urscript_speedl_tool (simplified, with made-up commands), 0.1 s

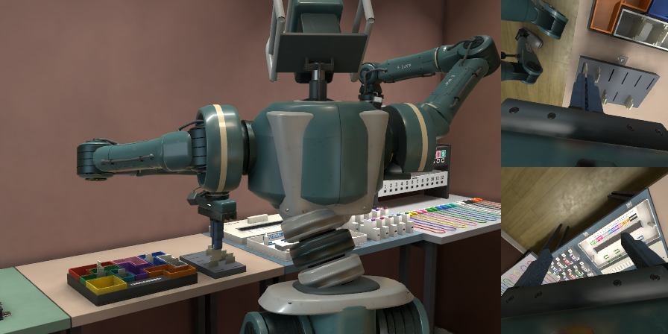R 335 200 1691, 0 100 0, -97 0 -24, 110. L -85 428 1509, 0 100 0, -60 -1 80, 1. Base. Camera 516, 0 15 99, 100 0 0

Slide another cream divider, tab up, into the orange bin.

right: speedl(in_tool([0.000, 0.000, 0.000, 0.00, 0.00, 0.00]), a=5)
right: rq_move(0)
left: speedl(in_tool([0.201, 0.047, -0.007, 0.00, 0.00, 0.00]), a=5)
left: rq_move(254)
set_base([0.000, 0.000, 0.00])
